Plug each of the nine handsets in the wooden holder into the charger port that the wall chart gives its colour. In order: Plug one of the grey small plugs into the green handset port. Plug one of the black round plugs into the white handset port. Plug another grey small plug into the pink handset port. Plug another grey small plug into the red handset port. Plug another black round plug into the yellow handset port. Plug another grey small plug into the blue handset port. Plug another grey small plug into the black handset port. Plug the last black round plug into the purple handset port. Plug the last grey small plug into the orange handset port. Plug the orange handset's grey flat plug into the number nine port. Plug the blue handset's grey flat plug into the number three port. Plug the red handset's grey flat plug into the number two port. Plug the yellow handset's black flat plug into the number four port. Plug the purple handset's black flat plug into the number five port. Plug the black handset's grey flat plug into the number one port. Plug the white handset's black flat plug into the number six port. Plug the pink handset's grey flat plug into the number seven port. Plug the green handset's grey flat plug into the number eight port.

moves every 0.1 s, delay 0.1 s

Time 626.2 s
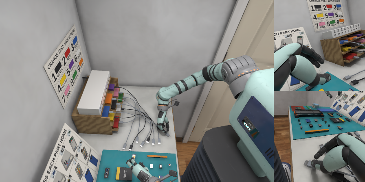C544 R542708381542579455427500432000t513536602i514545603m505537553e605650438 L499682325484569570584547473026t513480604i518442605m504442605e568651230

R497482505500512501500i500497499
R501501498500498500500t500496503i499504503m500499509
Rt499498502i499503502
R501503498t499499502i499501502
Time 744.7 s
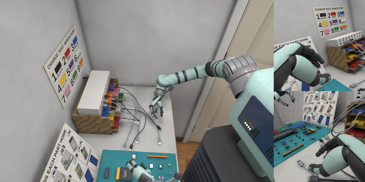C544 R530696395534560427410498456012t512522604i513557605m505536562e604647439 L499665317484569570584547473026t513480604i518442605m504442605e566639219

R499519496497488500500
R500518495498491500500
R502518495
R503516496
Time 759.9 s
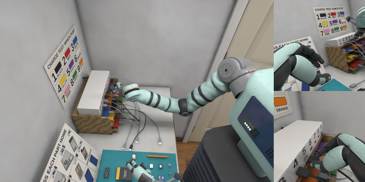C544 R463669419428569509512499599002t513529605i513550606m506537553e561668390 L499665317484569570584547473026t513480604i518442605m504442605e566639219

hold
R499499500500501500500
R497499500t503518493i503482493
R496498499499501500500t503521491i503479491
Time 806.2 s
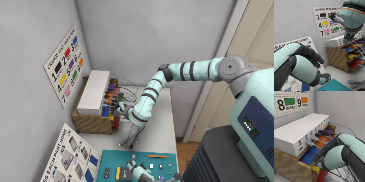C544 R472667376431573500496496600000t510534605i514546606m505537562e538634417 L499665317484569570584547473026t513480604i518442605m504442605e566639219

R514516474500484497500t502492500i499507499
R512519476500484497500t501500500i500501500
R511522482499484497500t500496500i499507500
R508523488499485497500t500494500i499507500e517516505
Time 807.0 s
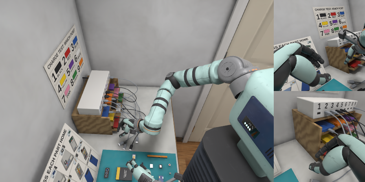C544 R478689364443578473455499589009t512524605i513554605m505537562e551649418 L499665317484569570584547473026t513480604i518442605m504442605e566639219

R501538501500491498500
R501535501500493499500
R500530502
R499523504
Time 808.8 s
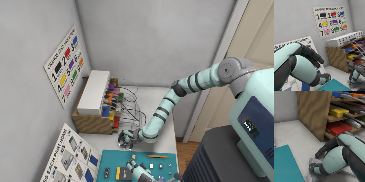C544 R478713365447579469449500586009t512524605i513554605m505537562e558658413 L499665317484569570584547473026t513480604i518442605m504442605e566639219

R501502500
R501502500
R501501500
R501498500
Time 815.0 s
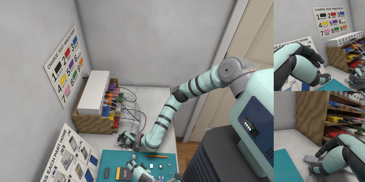C544 R477714365434573485455478587007t515526604i513555605m506537562e558661406 L500665317484569570584547473026t513480604i518442605m504442605e566639219

Rt497497501
Rt497497501
Rt497498501
hold
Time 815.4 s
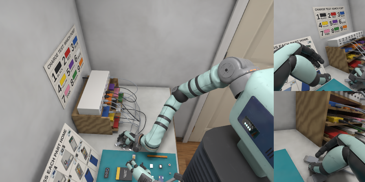C544 R476714365434574485455478587008t514525604i513555605m506537562e558661407 L499665317484569570584547473026t513480604i518442605m504442605e566639219

Rt497497500
Rt498505500i500495500m499500500
Rt499506500
Rt499505500i500495500
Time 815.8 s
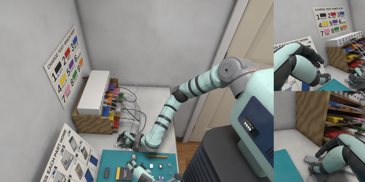C544 R477714365434574485455478587006t514526605i513553606m505536562e558661407 L499665317484569570584547473026t513480604i518442605m504442605e566639219

Rt499502499i500498499
Rt499505498i501494498
Rt500509497i502490497m500500497
Ri501491497
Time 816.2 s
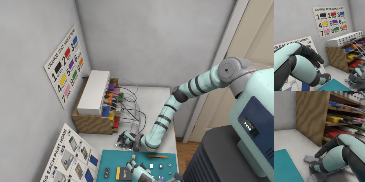C544 R477714365434574485455478587004t514528605i513551605m505537562e558661406 L499665317484569570584547473026t513480604i518442605m504442605e566639219

Rt499506498i501494498
Rt499507498m500500497
R500500500t499508498i501493498
Rt500507498i501494498m500500497
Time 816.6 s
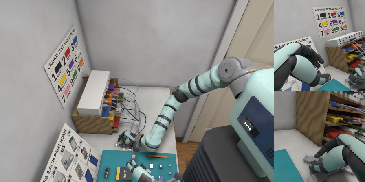C544 R476714365434574485455478587003t514528605i513551605m505537558e558661406 L499665317484569570584547473026t513480604i518442605m504442605e566639219

Ri501493498m500500497
Rt499508498i501492498
Rm500500498
Rm500500498
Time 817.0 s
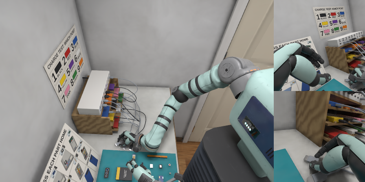C544 R476714365434574485455478587003t514528605i513551605m505537555e558661406 L499665317484569570584547473026t513480604i518442605m504442605e566639219

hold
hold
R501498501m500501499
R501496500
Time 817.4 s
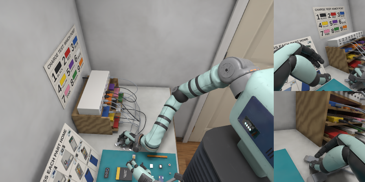C544 R477714365434574485455478587003t514528605i513551606m505537553e558661407 L499665317484569570584547473026t513480604i518442605m504442605e566639219

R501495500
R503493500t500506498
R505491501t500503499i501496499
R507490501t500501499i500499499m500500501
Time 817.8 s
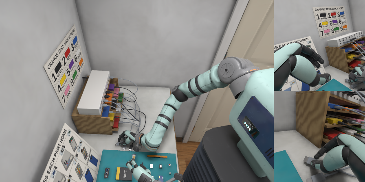C544 R477711366434574485455478587000t513531604i514548605m505538553e558661408 L499665317484569570584547473026t513480604i518442605m504442605e566639219

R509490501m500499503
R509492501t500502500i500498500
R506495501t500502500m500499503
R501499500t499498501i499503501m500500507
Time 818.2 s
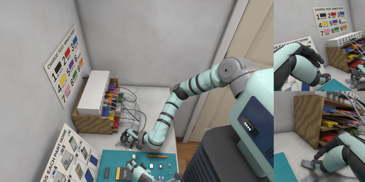C544 R481709366434574485455478587000t513533604i514546605m505537556e560660411 L499665317484569570584547473026t513480604i518442605m504442605e566639219

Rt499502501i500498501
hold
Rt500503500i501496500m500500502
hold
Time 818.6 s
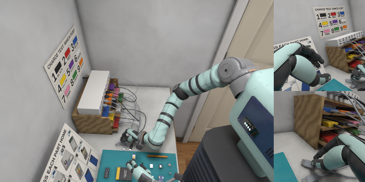C544 R480709366434574485455478587000t512534605i514545606m505537562e560660410 L499665317484569570584547473026t513480604i518442605m504442605e566639219

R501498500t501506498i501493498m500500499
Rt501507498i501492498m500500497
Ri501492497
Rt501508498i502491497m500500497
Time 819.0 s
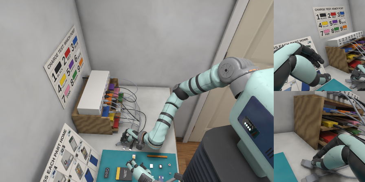C544 R480709366434574485455478587000t513535604i514543606m505537560e560660410 L499665317484569570584547473026t513480604i518442605m504442605e566639219

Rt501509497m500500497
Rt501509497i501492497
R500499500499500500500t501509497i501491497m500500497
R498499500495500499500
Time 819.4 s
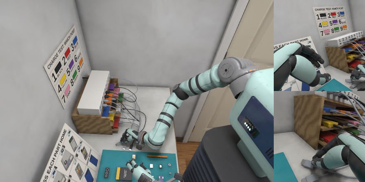C544 R480709366434574484455478587000t512536604i514543606m505537557e560660410 L499665317484569570584547473026t513480604i518442605m504442605e566639219

R496500499492500499500m500500498
R496501499491500499500m500500498
R496501499491500498500t501508497i500492497m500501498
R496501499491500498500
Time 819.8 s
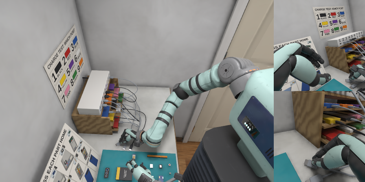C544 R478710365436572475455491589000t512535605i515542605m505537554e560660411 L499665317484569570584547473026t513480604i518442605m504442605e566639219

R497501499491500499500i500493497
R498501500493500499500t501507498i500495498m500500502
R500502500t501505499i500498499m500499504
R501502500t501503499i500501500m500499505
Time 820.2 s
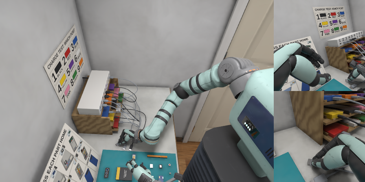C544 R477711365437571468455500589000t512533605i514541605m505537555e561660412 L499665317484569570584547473026t513480604i518442605m504442605e566639219

R501502500t501504499m500499505
R501501500t501504499m500500504
R501501500t501505499i500499500m500500503
R501501500m500500502
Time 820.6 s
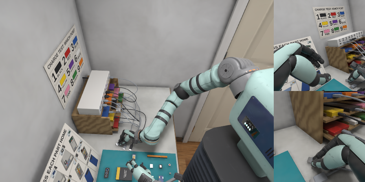C544 R477712365437571468455500589000t512533605i514542605m505536561e561661411 L499665317484569570584547473026t513480604i518442605m504442605e566639219

R501501500t501506498i500498499
R501498500t501509498i501493498m500500499
Rt501510497i501492497m500500497
R500499500t502511497i502491497
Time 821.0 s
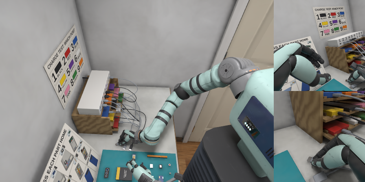C544 R477713365437571468455500589000t512535605i514543605m505536560e561661411 L499665317484569570584547473026t513480604i518442605m504442605e566639219

Rt501508498i501493498m500500497
Rt502507498m500500498
Rt501505498i500495498
Rt501504498i500497499m500500501
R500499500t501508498i501494498m500500502
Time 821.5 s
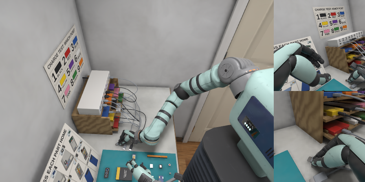C544 R477713365437571468455500589000t511534605i514542605m505536557e561661411 L499665317484569570584547473026t513480604i518442605m504442605e566639219

R499499500499501501500t501503499i500499500
R497499500499501502500t502509498i501494498
R495499500499501503500m500500499
R494499501498502503500i501494498
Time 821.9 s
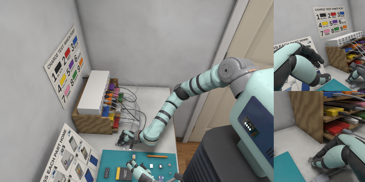C544 R475713365435569468456500590000t512534605i514542605m505536559e561661410 L499665317484569570584547473026t513480604i518442605m504442605e566639219

R493499501498502504500t501504499i500498500m500501500
R494499500499501504500m500500502
R494499500499501503500t501508498i501494498m500500501
R494499501498502503500m500500499
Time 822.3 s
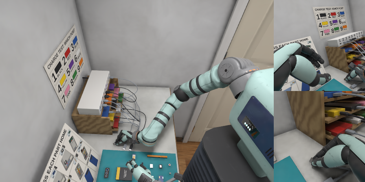C544 R472713365430564468458500591000t511534606i514542605m505537560e560662408 L499665317484569570584547473026t513480604i518442605m504442605e566639219

R494499501498502504500
R496499500
R497499500499501502500i501494498m500500499
hold
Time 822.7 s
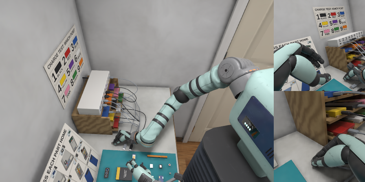C544 R469713365427561468460500592000t511534606i514542605m505537558e560662406 L499665317484569570584547473026t513480604i518442605m504442605e566639219

hold
hold
hold
R501496500
R501493500t502508498
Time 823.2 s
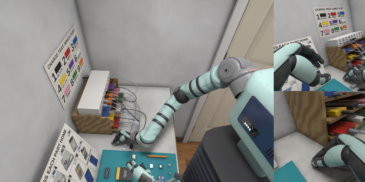C544 R469713366427560468460500592000t511534606i514542605m505537558e560662406 L499665317484569570584547473026t513480604i518442605m504442605e566639219

R501492500500500502500t502505498i501497499m500500501
R502493500499501503500t502503499i500499500m500500503
R503495501498501504500t502495499i499507500m500500505
R505497502498501505500t501501499i499502500
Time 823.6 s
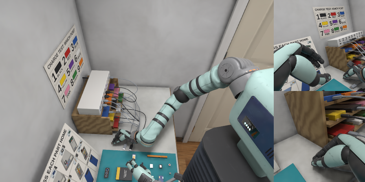C544 R469710366425558468461500592000t512534605i514543605m505537559e561663407 L499665317484569570584547473026t513480604i518442605m504442605e566639219

R506498503498501505500t501495499i499506500
R507498503498501505500t500499499i500502500
R507498503499501504500t500493500i499507500
R505499502499501503500t500494500i499506500
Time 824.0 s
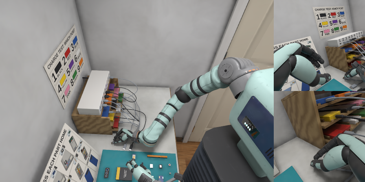C544 R472710367420552468463500593000t513531604i513548605m505537563e564664408 L499665317484569570584547473026t513480604i518442605m504442605e566639219

R503499501
hold
Ri500501500
hold
